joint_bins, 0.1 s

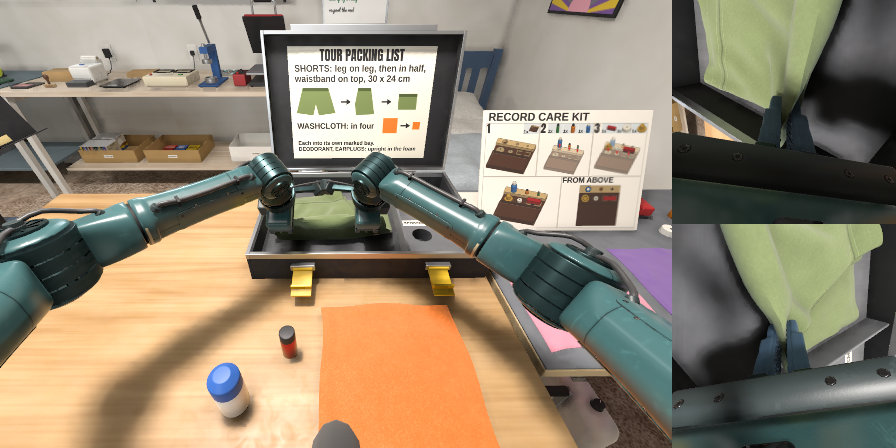R joints 69 11 -66 63 41 -75 -42, 665 -62 846, 50 1 -87, 87 -1 50, 8. L joints 77 21 -82 69 54 -69 -38, 661 111 846, 50 -1 -87, -87 0 -50, 8. Torso joints 327. Base. Head 0 38. Camera 116 0 1268, 79 0 -62, 0 -100 0

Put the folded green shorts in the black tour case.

128 128 128 128 129 127 128 13 128 128 128 128 129 127 127 13 128 128 128 128 128 128
